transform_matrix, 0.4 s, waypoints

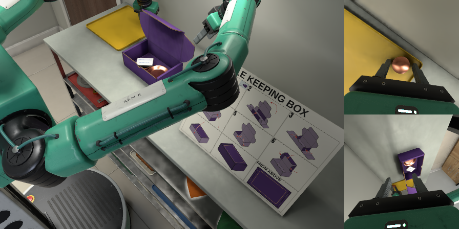R 713 -132 216, -18 51 -84, -98 -2 20, 60. L 805 302 22, 19 9 -98, 44 -90 0, 62. Base. Camera 87 -659 802, 42 46 -78, 74 -67 0
right matrix: -0.087 -0.980 -0.181 0.713 -0.863 -0.016 0.506 -0.132 -0.498 0.200 -0.843 0.216; gripper: 0.060
left matrix: 0.876 0.445 0.185 0.805 0.436 -0.896 0.089 0.302 0.206 0.003 -0.979 0.022; gripper: 0.062
base: 0.000 0.000 0.000

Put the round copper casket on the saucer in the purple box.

right matrix: -0.083 -0.979 -0.184 0.713 -0.864 -0.021 0.503 -0.132 -0.497 0.201 -0.844 0.216
left matrix: 0.876 0.445 0.185 0.806 0.436 -0.896 0.089 0.301 0.206 0.003 -0.979 0.021; gripper: 0.044
